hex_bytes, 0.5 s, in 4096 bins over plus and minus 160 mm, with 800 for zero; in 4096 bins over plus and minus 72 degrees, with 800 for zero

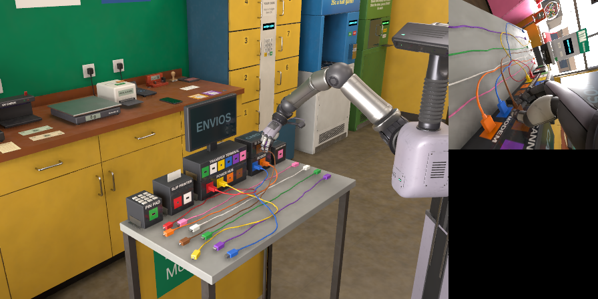R 166 647 1678, -26 96 15, -58 -3 -81, 10, tips 13 27 104, 20 48 105, 6 52 106, -8 35 47. Base. Camera 1617, 0 36 93, 100 1 0

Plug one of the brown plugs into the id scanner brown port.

7C87E98077EC8047C4FFF800800800800800800800800800800800800800800800
